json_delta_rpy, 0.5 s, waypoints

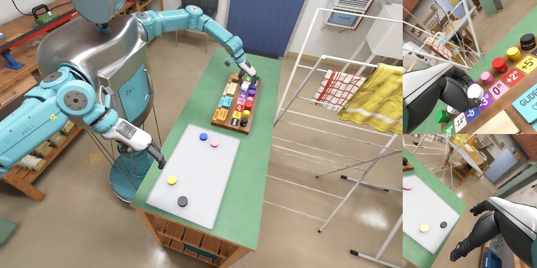R 368 -330 308, 0 0 -100, 100 0 0, 96, tips 15 -12 123, 21 106 124, 4 106 125. L 572 376 105, 0 -1 -100, -100 3 0, 29, tips 15 -25 124, 24 -71 125, 6 -67 125. Base. Camera 602 -576 797, -17 60 -78, 95 32 4

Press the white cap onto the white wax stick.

{"right": {"position": {"x": 0.5, "y": -0.2, "z": -0.5}}, "left": {"position": {"x": 41.9, "y": 109.3, "z": -10.0}, "rotation": {"roll": 0.0, "pitch": -0.1, "yaw": 10.0}, "grip": 0.15, "thumb": {"thumb_x": 6.0, "thumb_y": -34.0, "thumb_z": -14.0}, "index": {"index_x": -2.4, "index_y": 18.9, "index_z": -5.2}, "middle": {"middle_x": -1.1, "middle_y": 15.6, "middle_z": -6.7}}, "base": {"forward": 0.0, "left": -0.3, "turn_left": 0.0}}
